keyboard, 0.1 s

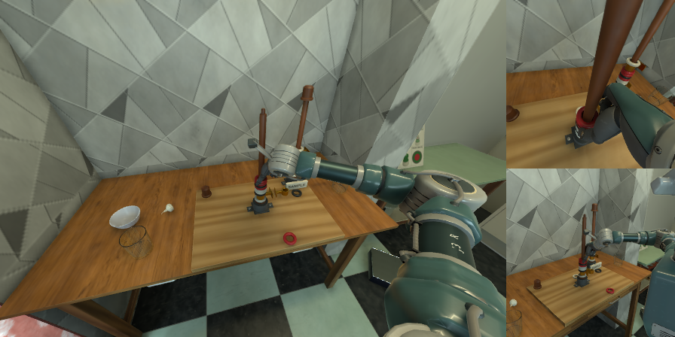R 33 413 517, -41 89 19, 40 0 92, 34, tips 15 12 125, 15 78 125, 6 45 62, -10 43 56, -22 41 51. Base. Head -25 35. Camera 609, 0 58 81, 100 0 0

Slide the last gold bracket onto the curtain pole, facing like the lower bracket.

> d3 r2 s1 z4 middle 0 -1 4 ring 0 -1 3 little 0 0 1
